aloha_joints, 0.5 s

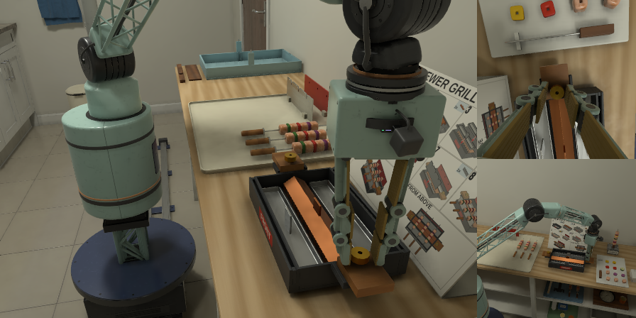R joints 65 52 62 0 66 41, 450 -897 103, 0 0 -100, -96 27 0, 35. Torso joints 16. Base. Camera 189 -1305 482, 17 88 -45, 98 -21 -3
[1.133, 0.909, 1.074, 0.001, 1.156, 0.715, 0.20, 0.016, 0.000, 0.000, 0.000]

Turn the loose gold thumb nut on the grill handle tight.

[1.131, 0.911, 1.069, -0.005, 1.163, -0.094, 0.20, 0.016, 0.000, 0.000, 0.000]
